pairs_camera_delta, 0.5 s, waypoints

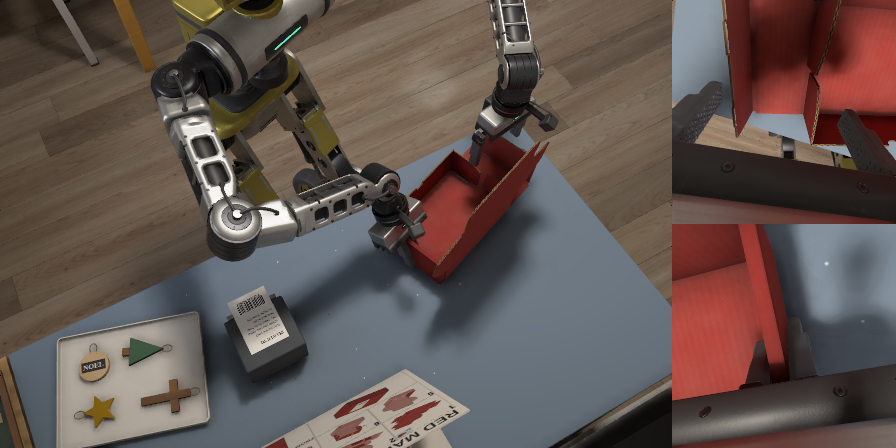R 155 67 1335, 37 69 63, -67 66 -33, 9. L 328 -163 1347, 1 51 86, -78 54 -31, 110. Base. Camera 1235, -4 -47 -88

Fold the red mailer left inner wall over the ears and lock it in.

R: position x=+2 y=+6 z=+10 rotation rx=-0.4 ry=+0.5 rz=-0.2 grip=-4 | L: position x=+8 y=+19 z=+37 rotation rx=+0.5 ry=-5.5 rz=-7.9 | base forward=+0 left=+0 turn_left=+0.0
